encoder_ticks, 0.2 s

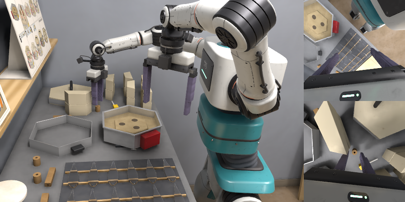R joints 96 41 -110 65 -79 78 -141, 575 -342 918, 0 0 -100, -29 -96 0, 44. L joints 151 39 -114 127 -43 80 -46, 279 140 1138, 0 0 -100, -87 50 0, 128. Torso joints 391. Base. Camera 342 937 1493, -2 -92 -40, -100 -1 7
3143,2518,799,2786,1149,2935,440,44,3762,2490,748,3490,1561,2962,1520,128,391,0,0,2048

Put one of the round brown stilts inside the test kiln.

3118,2512,797,2774,1143,2912,437,44,3762,2490,748,3489,1561,2962,1520,128,391,0,0,2048
